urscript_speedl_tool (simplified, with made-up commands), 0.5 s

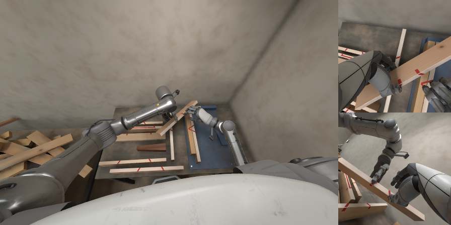R 125 616 413, -61 65 45, -51 -76 41, 27, tips 15 29 134, 25 72 135, 6 72 135, -12 74 131. L 32 649 407, 53 76 -37, 56 -65 -52, 49, tips 13 -20 134, 25 -84 136, 6 -85 135, -11 -84 131. Base. Head -10 54. Camera 805, 0 82 58, 100 0 0

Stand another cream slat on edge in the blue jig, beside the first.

right: speedl(in_tool([0.010, 0.005, 0.022, 0.00, 0.00, 0.00]), a=5)
right: rq_move(189)
right: set_thumb([0.000, 0.000, 0.000])
right: set_index([0.000, 0.000, 0.000])
right: set_middle([0.000, 0.000, 0.000])
right: set_ring([0.000, 0.000, 0.000])
left: speedl(in_tool([0.000, 0.005, 0.003, -0.01, 0.02, -0.01]), a=5)
left: rq_move(171)
left: set_thumb([-0.002, 0.000, 0.001])
left: set_index([0.000, 0.000, 0.000])
left: set_middle([0.000, 0.000, 0.000])
left: set_ring([0.000, 0.000, 0.000])
set_base([0.000, 0.000, 0.000])
set_head([0.00, 0.00])
